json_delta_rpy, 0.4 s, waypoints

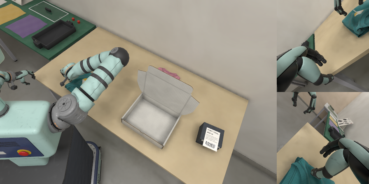R 427 -81 913, 10 9 -99, 74 66 14, 42, tips 12 12 104, 18 67 105, 4 67 105. L 414 141 906, 12 -5 -99, -89 44 -13, 33, tips 13 -18 104, 18 -62 105, 3 -65 105. Base. Camera -227 -455 1745, 54 -7 -84, -5 -100 5

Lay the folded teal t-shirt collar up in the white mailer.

{"right": {"position": {"x": 42.9, "y": -63.1, "z": 11.0}, "rotation": {"roll": 0.6, "pitch": -0.6, "yaw": 27.1}, "grip": 0.52, "thumb": {"thumb_x": -0.1, "thumb_y": 0.5, "thumb_z": 0.0}, "index": {"index_x": 0.0, "index_y": -0.2, "index_z": 0.0}, "middle": {"middle_x": 0.0, "middle_y": -0.2, "middle_z": 0.0}}, "left": {"position": {"x": 8.7, "y": -80.1, "z": 0.7}, "rotation": {"roll": 0.4, "pitch": 0.7, "yaw": -6.0}, "grip": 0.45, "thumb": {"thumb_x": -0.9, "thumb_y": 3.3, "thumb_z": 0.1}, "index": {"index_x": 0.0, "index_y": -1.5, "index_z": -0.1}, "middle": {"middle_x": 0.0, "middle_y": 0.9, "middle_z": -0.1}}, "base": {"forward": 0.0, "left": -0.1, "turn_left": 0.0}}
